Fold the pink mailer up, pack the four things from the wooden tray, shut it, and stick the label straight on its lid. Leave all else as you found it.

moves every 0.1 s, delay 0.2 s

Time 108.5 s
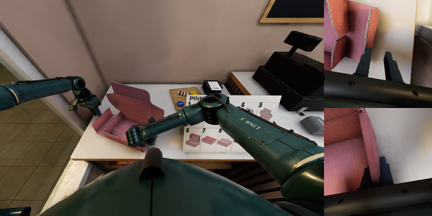C546 R482637329517586548593501465009e541561313 L404619354514599494408515535039e385538288 E496547

L507499499496500491500
hold
L501501502500500499500
hold
hold
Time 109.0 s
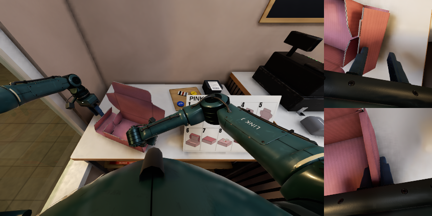C546 R483637329517586548594501465009e542561313 L406618353526596490410527534040e386540289 E496547

L495509503499500500487e504502503
L491517505499500500473e508507507
L491522505499500499500
L493523504499500498483
L495524503499500497500
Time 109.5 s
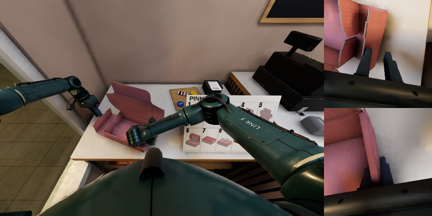C546 R483637329517586547593501465010e541561313 L404623354526596489410528534016e388543291 E496547

L496525503499500498493
L499525502499500499500
L502522501500500499500
L507512498500500499500
L511503496
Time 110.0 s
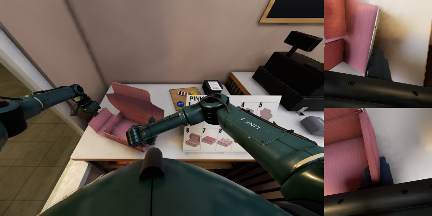C546 R482637329517586547593501465009e541561313 L402635355530595488411532534000e394552294 E496547

L512494496
L513489496500500501500
L517487494500500503500e488482494
L520487493500500504514e490480495
L522490492501501505512
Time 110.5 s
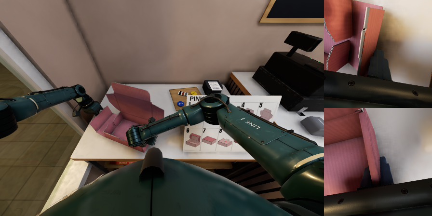C546 R483636329518586547593500464010e542561313 L407630353527596490410528534000e389547291 E496547

L523494491501501506526
L521499492500501504500
L514502494499501501527
L505502498497501495500
L498501501495500490522
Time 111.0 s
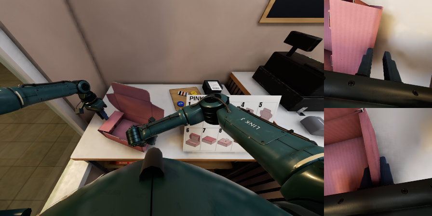C546 R482636329518586547593500464010e541561313 L414623351518598494408519534031e385539289 E496547

L494500503494500487500
L495498503494500486518
L498496503494500485500
L500496502495500486500
L501499502497500491500
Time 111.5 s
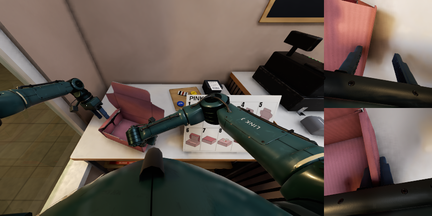C546 R482636329517586547594501465009e542561313 L412621351541590484416544531065e388545290 E496547

hold
hold
hold
L508504497497500494500
L517507493495500489495
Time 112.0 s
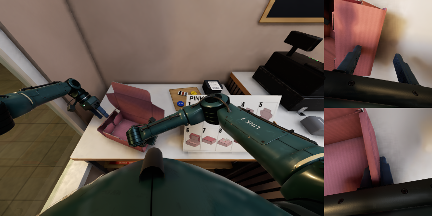C546 R482636329517586548594501465009e542561313 L413620351549585481420552530065e390547291 E496547

L521506492
L521503492500500501490e491493494
L520501492502500507500e488485493
L518501493503500510495
L515503494504500512500
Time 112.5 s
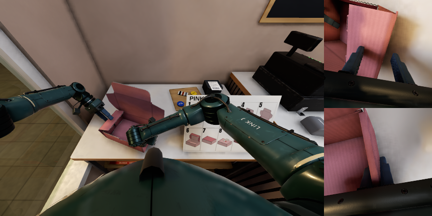C546 R483637329517586547594501465010e542561313 L423622347552583480422556529055e388547290 E496547

L513506496506500514500
L509514498510500518500
L504520502515499520494
L501522506521498516500
L500522509526497510489e492494492
